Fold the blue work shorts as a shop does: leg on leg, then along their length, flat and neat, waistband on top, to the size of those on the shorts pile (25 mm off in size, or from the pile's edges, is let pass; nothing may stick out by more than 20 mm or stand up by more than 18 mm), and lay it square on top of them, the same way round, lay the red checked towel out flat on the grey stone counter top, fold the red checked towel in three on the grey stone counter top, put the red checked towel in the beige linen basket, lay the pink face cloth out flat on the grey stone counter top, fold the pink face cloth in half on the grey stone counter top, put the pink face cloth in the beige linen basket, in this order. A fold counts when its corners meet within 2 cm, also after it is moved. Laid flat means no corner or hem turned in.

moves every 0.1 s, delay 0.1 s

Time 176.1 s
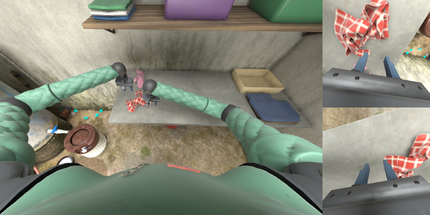C555 R483663375498599516400497506040e603632331 L436656405500599514400500503046e339593316 E500555

R476513516497509508500
R477514516497509508500
R479517514497507506500
R481518511498505504500e480506501
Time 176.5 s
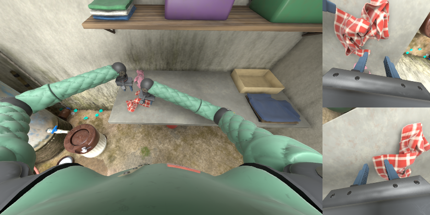C555 R473670383489599511403487520045e595638329 L436656405500599514400500503046e339593316 E500555

R486518508
R492513504501500501500
R497507501
hold
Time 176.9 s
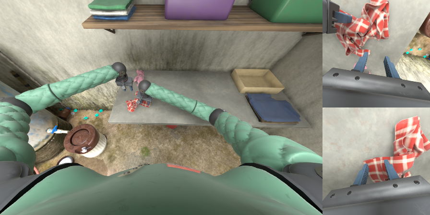C555 R468677386487599510404485523045e589640328 L436656405500599514400500503046e339593316 E500555

hold
hold
hold
R500499499500500498497
R500500499499499495494
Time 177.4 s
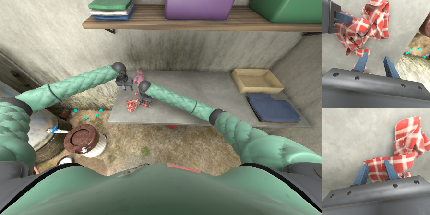C555 R468678386487599511404485523045e589640328 L436656405500599514400500503046e339593316 E500555

R499502498498499492500
R499503498498498491492
R499505498499498491500
R501506499499499493500
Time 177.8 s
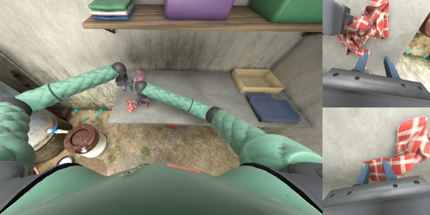C555 R467679386499600508402497520036e584639332 L436656405500599514400500503046e339593316 E500555

R501507499
R501506499500500499500
hold
R501500499
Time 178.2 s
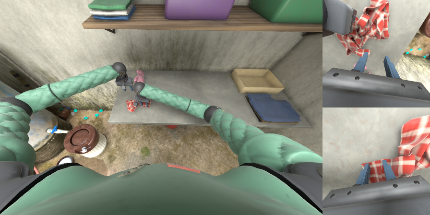C555 R467683386503600507402502520036e581638333 L436656405500599514400500503046e339593316 E500555

R501499499
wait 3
R501500499
R501501499500500500495
R500500499
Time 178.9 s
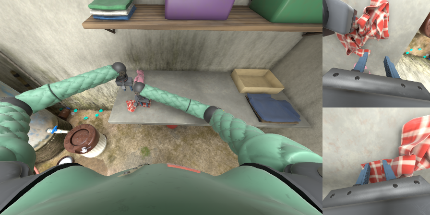C555 R467683386503600507402502520036e581638332 L436656405500599514400500503046e339593316 E500555

R499499499500500500490
R499498499
R498498500500500500494
R498498500
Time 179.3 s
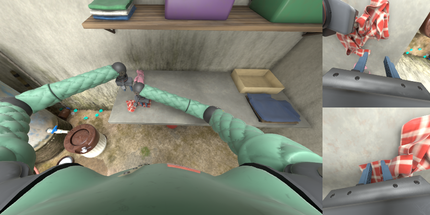C555 R466683386504600507402502520020e581638332 L436656405500599514400500503046e339593316 E500555

R498499499500500500496
R498499499
hold
R499498500
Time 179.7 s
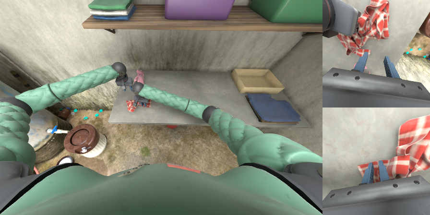C555 R465684386504600507402502520016e579638333 L436656405500599514400500503046e339593316 E500555

hold
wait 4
R501498498
hold
hold
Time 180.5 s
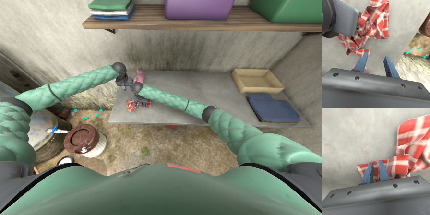C555 R465683386504600507402502520016e579638333 L436656405500599514400500503046e339593316 E500555

hold
R501499499500500500496
R502499499500500500493
hold
R502498499500500500497
R503498498
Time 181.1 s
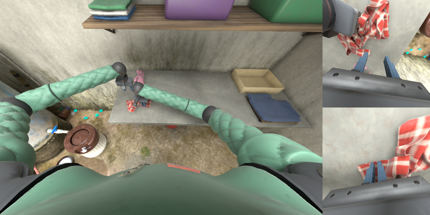C555 R465684386504600507402502520008e579638333 L436656405500599514400500503046e339593316 E500555

R504499498500500500495
R503499499
R503500499
hold
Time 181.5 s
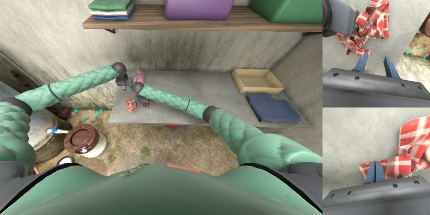C555 R466683386504600506402503520003e580638333 L436656405500599514400500503046e339593316 E500555

hold
R501502500
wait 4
L501498499
hold
hold
R506495499500502502500 L496496498499498498500
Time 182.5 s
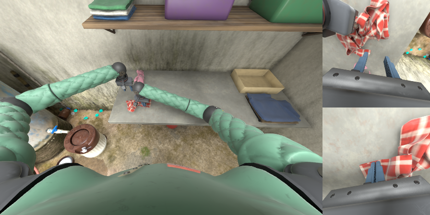C555 R466683386504600506402503520002e580638333 L436656405500599514400500503046e339594317 E500555

R511488498499504504500e510499499 L491494498497496497503
R515478498498506505500 L487491497495494496500
R517470497497508506500 L488490495494493495504
R518469496496510507500 L491489495494492494500
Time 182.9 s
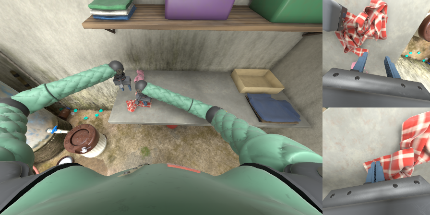C555 R470678385500600505403498525002e585638331 L433654405504599510400504497049e337592314 E500555

R517470496496511507500 L497489495493491493500
R515471497496512508500 L500490495492490493500
R514472496495512508500 L501491495492490493500
R514472495495512508500e511503493 L502490494492490493500
